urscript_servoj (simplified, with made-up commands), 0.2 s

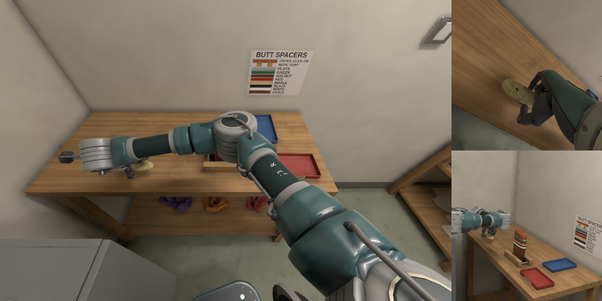R joints 81 -2 -93 79 -136 89 -82, 577 176 867, 1 1 -100, 97 -24 0, 23, tips 16 20 107, 17 72 107, 7 45 63, -10 42 56, -22 42 51. Torso joints 648. Base. Head -18 48. Camera 138 -16 1368, 63 -21 -75, -30 -95 1
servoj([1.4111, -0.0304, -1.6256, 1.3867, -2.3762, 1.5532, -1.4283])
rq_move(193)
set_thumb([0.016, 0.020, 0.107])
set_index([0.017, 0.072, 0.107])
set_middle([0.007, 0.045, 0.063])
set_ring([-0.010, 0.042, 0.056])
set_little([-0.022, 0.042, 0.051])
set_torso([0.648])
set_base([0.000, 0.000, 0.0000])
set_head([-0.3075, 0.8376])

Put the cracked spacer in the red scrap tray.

servoj([1.4743, -0.0288, -1.5715, 1.4089, -2.3220, 1.6216, -1.4454])
rq_move(234)
set_thumb([0.016, 0.027, 0.105])
set_index([0.017, 0.067, 0.106])
set_middle([0.007, 0.045, 0.062])
set_little([-0.022, 0.041, 0.051])
set_base([0.000, 0.000, -0.0002])
set_head([-0.3058, 0.8370])
